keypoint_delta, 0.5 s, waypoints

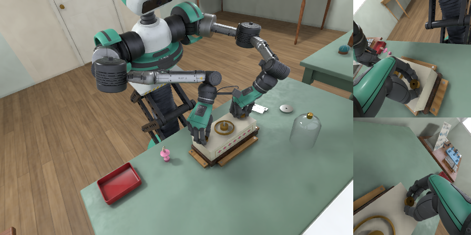R 10 583 550, -1 100 0, -55 0 -83, 19, tips 15 27 125, 24 62 125, 6 60 126, -10 40 67, -21 39 60. L 171 583 662, 0 100 0, 100 0 -5, 18, tips 14 -27 125, 24 -60 125, 6 -61 126, -10 -40 65, -21 -39 59. Base. Camera 674, -11 64 76, 99 16 0

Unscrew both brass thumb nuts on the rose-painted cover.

R501501500472499488527499512t501518495i499491498m500494496r500500495l501501496 L501501500477499518524499483t503480495i499508498m499509496r500500495l500500495
